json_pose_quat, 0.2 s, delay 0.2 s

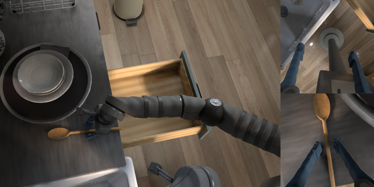R 701 148 922, 27 33 -91, 78 -63 0, 34. L 308 144 1190, 0 0 -100, 0 -100 0, 124. Camera 379 309 2071, 23 -34 -91, -72 -69 7
{"right": {"position": [0.701, 0.148, 0.922], "rotation": [0.093, -0.881, -0.420, -0.197], "gripper": 0.034}, "left": {"position": [0.308, 0.144, 1.190], "rotation": [0.000, -1.000, 0.000, 0.000], "gripper": 0.124}}

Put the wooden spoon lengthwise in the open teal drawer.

{"right": {"position": [0.702, 0.147, 0.915], "rotation": [0.092, -0.882, -0.417, -0.198], "gripper": 0.000}}
